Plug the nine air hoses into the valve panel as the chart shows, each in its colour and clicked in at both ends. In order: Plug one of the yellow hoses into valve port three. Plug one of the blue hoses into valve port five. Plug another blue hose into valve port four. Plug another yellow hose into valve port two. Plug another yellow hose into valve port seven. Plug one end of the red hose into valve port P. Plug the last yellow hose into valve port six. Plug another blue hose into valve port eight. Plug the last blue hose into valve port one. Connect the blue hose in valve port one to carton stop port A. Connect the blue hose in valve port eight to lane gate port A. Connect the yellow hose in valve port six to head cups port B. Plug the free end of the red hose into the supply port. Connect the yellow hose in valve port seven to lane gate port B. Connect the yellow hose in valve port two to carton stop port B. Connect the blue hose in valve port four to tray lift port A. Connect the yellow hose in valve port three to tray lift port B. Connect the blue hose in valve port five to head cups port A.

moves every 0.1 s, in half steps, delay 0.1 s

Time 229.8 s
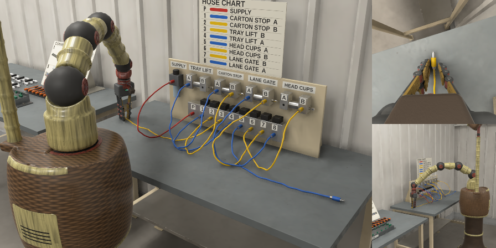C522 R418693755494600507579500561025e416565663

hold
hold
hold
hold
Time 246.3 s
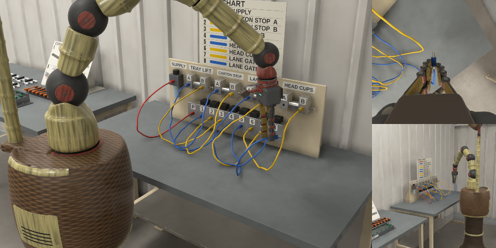C522 R568644581510599502526500403013e478515567

R461478599500462502500
R497480608500462502500
R530480611500462502500
R545478606502464502500
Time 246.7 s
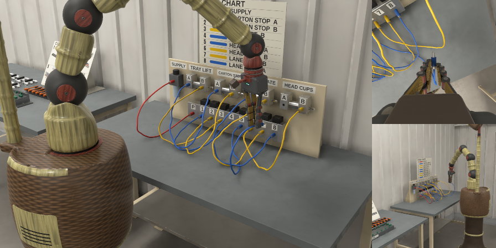C522 R562640601509600504550499413013e472511574

R551478603502464502500
R553476601502464500500
R558484598502464498500
R561496592504468497500
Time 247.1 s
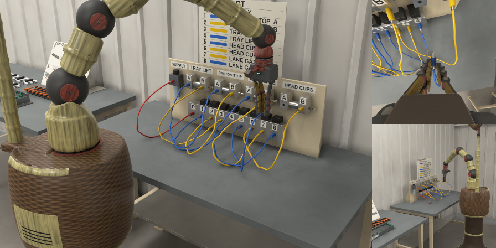C522 R573637622506600506570500429013e480518584

R560516582502478498500
R553528568502490498500
R539524553
R526510534
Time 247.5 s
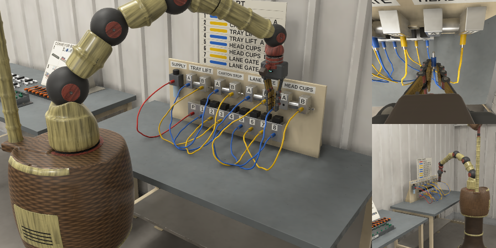C522 R585641638505600507579500439013e490531593

R511496517502500498500
hold
hold
hold
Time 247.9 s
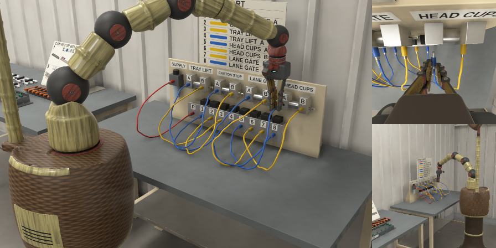C522 R587641642506600508579500439013e493536596

hold
hold
R498496498
R500496498
